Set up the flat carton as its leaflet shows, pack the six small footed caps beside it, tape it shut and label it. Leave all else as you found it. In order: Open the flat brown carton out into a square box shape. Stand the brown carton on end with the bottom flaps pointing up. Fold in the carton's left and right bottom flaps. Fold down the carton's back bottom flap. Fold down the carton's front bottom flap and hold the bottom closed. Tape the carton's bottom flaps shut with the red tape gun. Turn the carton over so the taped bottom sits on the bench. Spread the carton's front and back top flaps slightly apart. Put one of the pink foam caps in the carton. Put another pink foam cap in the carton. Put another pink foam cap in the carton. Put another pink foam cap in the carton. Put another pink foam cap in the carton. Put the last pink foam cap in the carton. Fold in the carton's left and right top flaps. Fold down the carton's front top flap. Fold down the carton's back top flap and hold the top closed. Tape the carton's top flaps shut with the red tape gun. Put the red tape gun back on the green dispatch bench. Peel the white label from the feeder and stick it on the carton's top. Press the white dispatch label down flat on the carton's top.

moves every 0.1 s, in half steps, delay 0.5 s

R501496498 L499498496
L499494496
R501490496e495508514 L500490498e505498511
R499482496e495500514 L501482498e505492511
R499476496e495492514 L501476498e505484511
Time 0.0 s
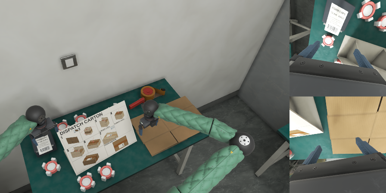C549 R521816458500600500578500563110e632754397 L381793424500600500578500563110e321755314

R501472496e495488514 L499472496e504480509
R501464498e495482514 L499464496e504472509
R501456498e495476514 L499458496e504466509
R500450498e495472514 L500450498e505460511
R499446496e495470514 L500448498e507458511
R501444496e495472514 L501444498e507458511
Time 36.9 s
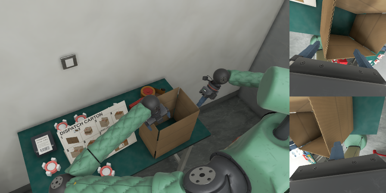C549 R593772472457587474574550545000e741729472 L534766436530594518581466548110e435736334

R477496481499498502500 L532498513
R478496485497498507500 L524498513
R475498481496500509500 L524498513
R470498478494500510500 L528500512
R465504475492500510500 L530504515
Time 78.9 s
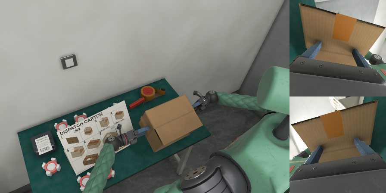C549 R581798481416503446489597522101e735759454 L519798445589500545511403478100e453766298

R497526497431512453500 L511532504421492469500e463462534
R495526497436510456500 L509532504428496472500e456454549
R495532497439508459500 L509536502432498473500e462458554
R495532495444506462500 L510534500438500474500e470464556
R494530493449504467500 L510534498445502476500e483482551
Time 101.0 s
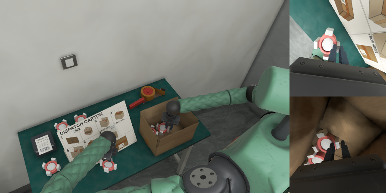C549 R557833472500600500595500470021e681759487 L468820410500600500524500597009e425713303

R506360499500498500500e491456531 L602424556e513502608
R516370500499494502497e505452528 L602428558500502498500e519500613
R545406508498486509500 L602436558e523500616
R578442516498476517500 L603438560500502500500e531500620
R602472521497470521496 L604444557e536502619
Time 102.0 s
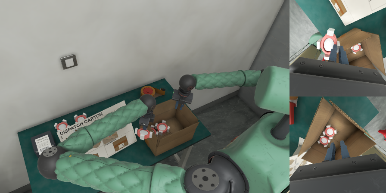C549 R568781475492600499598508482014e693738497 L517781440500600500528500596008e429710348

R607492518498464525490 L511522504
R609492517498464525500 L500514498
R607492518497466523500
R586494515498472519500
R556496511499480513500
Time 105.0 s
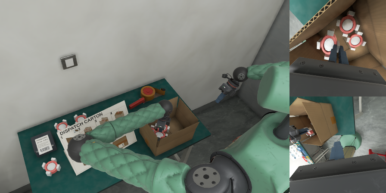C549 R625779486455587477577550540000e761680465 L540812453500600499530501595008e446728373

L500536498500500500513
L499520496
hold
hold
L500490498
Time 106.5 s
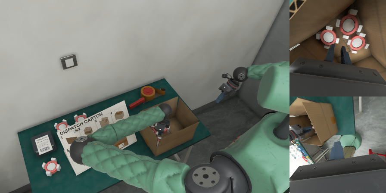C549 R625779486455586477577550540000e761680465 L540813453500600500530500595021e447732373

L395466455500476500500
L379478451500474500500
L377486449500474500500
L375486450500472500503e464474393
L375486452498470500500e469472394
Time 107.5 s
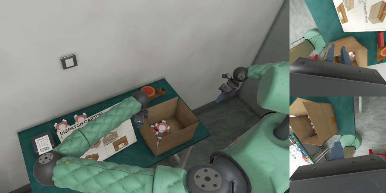C549 R625778485455587477577550540000e761680465 L503777438500600500501500600021e427708342

L372502454500466500500
L377506457500468500503
L373510458500466500500e504488446
L371512461500464502500e503488454
L376518462500462502500e504494464
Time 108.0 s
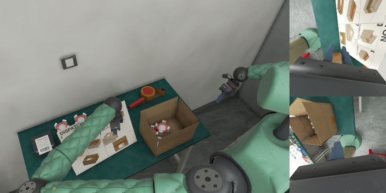C549 R625779485455587477577550540000e761680465 L470776426500600500473500596024e422701314

L374524462500460500500e504500472
L375526466500460500500e503506487
L378532469500460502500e501506498
L379540473500458502500
L381544477500456502503
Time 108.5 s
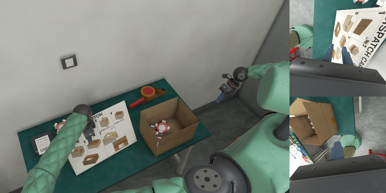C549 R625779485455587477577550540000e761680465 L436779416500600500444500583027e422697294

L382554479500454502500
L389560483500454502500
L392566489500454502500e498532552
L397572492500456500500e500534560
L421578494500464502500e501542564
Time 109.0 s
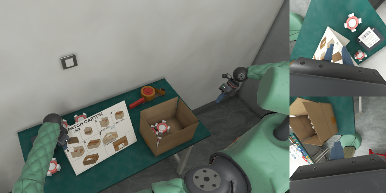C549 R625778485456587477577550540000e761680465 L403788409500600500417500556027e423698288

L452578495500478502500e505544554
L479572497500490502500e506540544
L496554501e505532538
L504530499
L504506499500500502500
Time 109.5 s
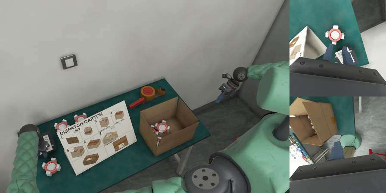C549 R625779485456587477577550540000e761680465 L374806405501600500402501518030e423705296

L502498500
L502498500
hold
hold
L502498501
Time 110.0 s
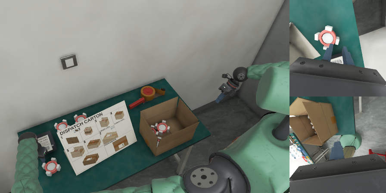C549 R625778485456587477577550540000e761679465 L369821405500600500401500511030e424712303

L503498503
hold
hold
hold
L501514498
L501534498
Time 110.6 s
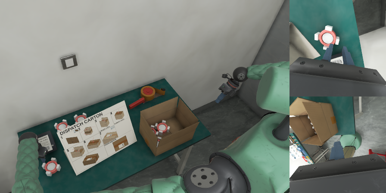C549 R625779485456587477577550540000e761680465 L370821405500600500401500511030e424712303

L502552500
L500554500
L500548500
L501536498500500500478
L502514500
hold
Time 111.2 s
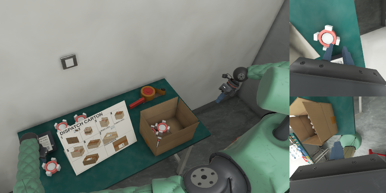C549 R625778485456587477577550540000e761680465 L370825405500600500401500511030e425714305

hold
L501498498
hold
L501498498500500500496
L500496498
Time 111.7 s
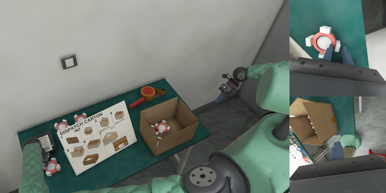C549 R625779485456587477577550540000e761679465 L370836406500600500401500511020e427720309

hold
L501496498500500500497
L501494498
L501476498
L502452500e494480501
L503422497500506500500e489464490
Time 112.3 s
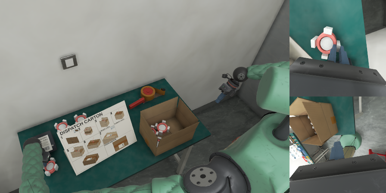C549 R625779485456587477577550540000e761680465 L370836406500600500401500511010e427720309

L507402494500514500500e490456476
L512386489500526500500e490456467
L518376488500536500500e491450463
L526376488500542500500e493450463
L537384491500542498500e498458464
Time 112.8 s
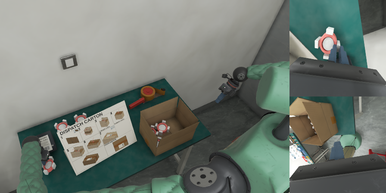C549 R625778485456587477577550540000e761679465 L370829406500600500401500511009e426718307

L553394500500542498500e499464469
L568406509500540498500e499472480
L586420517500538498500e499478488
L602434523500536498500e498486500
L611444527500534500500e497490507
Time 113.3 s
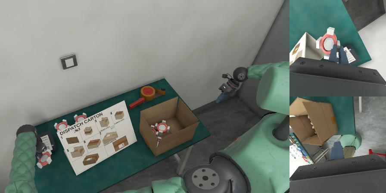C549 R625778485456587477577550540000e761679465 L374800403499600500408499539008e423703295

L614450528500532500500e496494517
L618456531500532498500e495494522
L619460533500530498500
L619468535500528498500
L622472537500526498500
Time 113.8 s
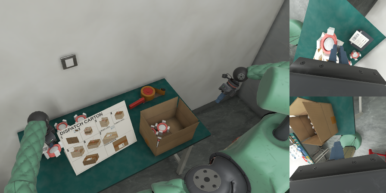C549 R625778485456587477577550540000e761680465 L395778407500600500427500568008e423695286

L620480537500524500500e493506555
L624484538500526500500e493506565
L624486538500524498500e494512571
L624488538500522498500e496514577
L622490539500522500500e498514585
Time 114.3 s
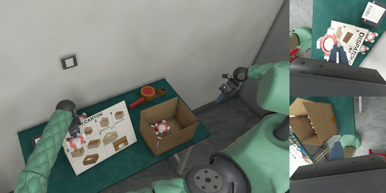C549 R625779485456587477577550540000e761680465 L426768416500600500449500586008e423694290

L620490537500524500500e501516590
L622494539500524498500e505520598
L618496540501522498500e510520601
L623498541502522500500e513520608
L620500539500520500500e519520613
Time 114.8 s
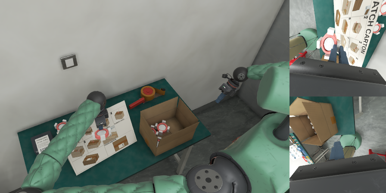C549 R625779486456587477577550540000e761680465 L459765426499600500468500595008e421695305

L618504540500520498500e525522615
L621508543500522498500e533524622
L621510543500522500500e539528622
L619510542502520500500e545524619
L619510542502520500500
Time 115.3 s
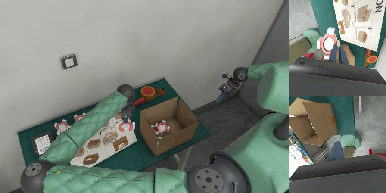C549 R625779486456587477577550540000e761680465 L491764438499600500489500599008e423699329

L619510542500520500500
L619510542500518500500e564526614
L619510542501520498500e572520612
L615512541501520498500e574518606
L605516537500518500500e574520595
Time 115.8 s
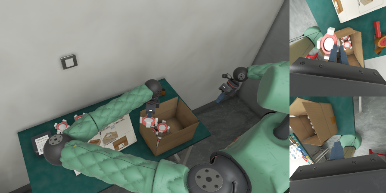C549 R625779486456587477577550540000e761680465 L523767450500600500508500600008e431705359

L571526522500512500500
L529530510
L503522497
L499506494502500500500
hold
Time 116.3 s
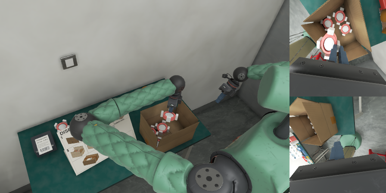C549 R625779486456587477577550540000e761680465 L554771462500600500526500597008e448710388

hold
L503518497
L503544497500502500500
L501576496e514540497
L499596496e515548494
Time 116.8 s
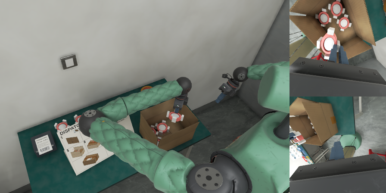C549 R625778485456587477577550540000e761680465 L561776464500600500529500596008e455714395

L499610496e519556493
L499610496e521558493
L499606496e523554494
L500598498e523552494
L500584498e524544496
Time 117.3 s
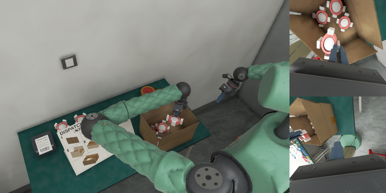C549 R625779486455586477577550540000e761680465 L561788464500600500530501595008e456719394

L501576496e522540497
L500558498e518530500
L499550496e516528500
L500540498e516524500
L501534498502500500513e515518503
